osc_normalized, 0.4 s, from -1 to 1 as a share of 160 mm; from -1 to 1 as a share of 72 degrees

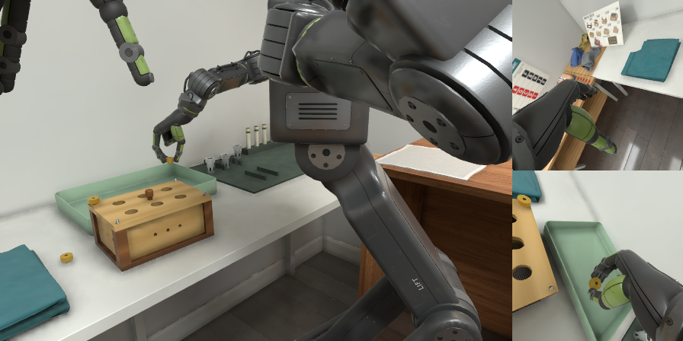R 432 -145 911, 0 0 -100, 100 6 0, 17, tips 15 32 123, 23 65 125, 6 64 125, -10 42 56, -22 42 51. L 202 481 1174, -1 0 -100, -94 -34 1, 96, tips 15 12 123, 21 -106 124, 4 -106 125, -13 -107 122, -28 -104 102. Base. Camera -26 768 1192, 22 -92 -31, -97 -22 -3

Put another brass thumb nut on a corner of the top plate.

[-0.045, 0.577, 0.038, -0.003, 0.000, 0.215, 0.96, 0.000, 0.000, 0.000, 0.000, 0.000, 0.000, 0.001, -0.003, -0.008, -0.001, 0.007, -0.007, 0.000, 0.000, 0.000, 0.002, 0.002, -0.001, 0.000, 0.000, 0.000, -1.00, 0.000, 0.000, 0.000, 0.000, 0.000, 0.000, 0.000, 0.000, 0.000, 0.000, 0.000, 0.000, 0.000, 0.000, 0.000, 0.000, 0.000, 0.000]
